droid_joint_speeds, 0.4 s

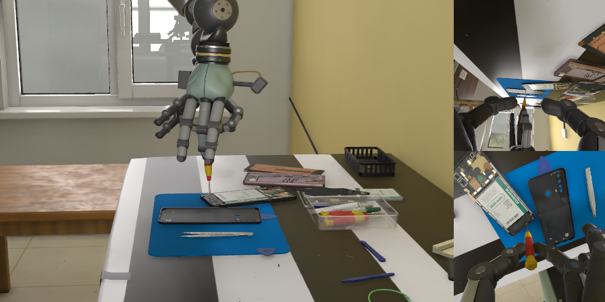R joints 88 -7 -114 100 -72 -1 -58, 340 61 800, -6 -10 -99, -27 -96 11, 5, tips 0 -12 144, 23 78 145, 0 11 146, -23 78 145. L joints 74 81 -117 111 -30 24 -64, 348 270 788, 0 -71 -71, 100 0 0, 29, tips 0 24 129, 23 -102 129, 0 -23 131, -23 -103 129. Torso joints 729. Base. Camera 322 -1054 1051, 4 97 -22, 100 -4 0

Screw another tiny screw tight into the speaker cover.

[-0.19, 0.27, 0.22, 0.04, -0.03, -0.11, 1.93, 1.00, 0.000, 0.000, 0.000, 0.000, 0.000, 0.000, 0.000, 0.000, 0.000, 0.000, 0.000, 0.000, 0.00, 0.00, 0.00, 0.00, 0.00, 0.00, 0.00, 0.77, 0.000, 0.000, 0.000, 0.000, 0.000, 0.000, 0.000, 0.000, 0.000, 0.000, 0.000, 0.000, -0.001, 0.000, 0.000, 0.000]
